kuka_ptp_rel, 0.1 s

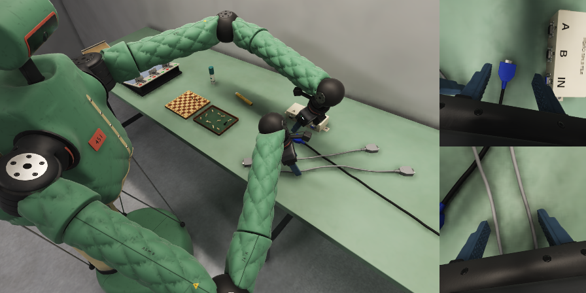R joints 62 27 -67 109 -137 98 70, 785 -10 817, 42 -1 -91, -4 -100 0, 75. L joints 95 26 -102 85 96 -105 3, 830 123 878, -23 33 -91, 82 57 0, 64. Torso joints 566. Camera 582 -630 1577, -7 70 -71, 99 -2 -11

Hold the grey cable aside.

R: PTP_REL {A1 0.01, A2 0.01, A3 0.02, A4 -0.03, A5 0.13, A6 0.07, A7 -0.04}
R: GRIP(70.0)
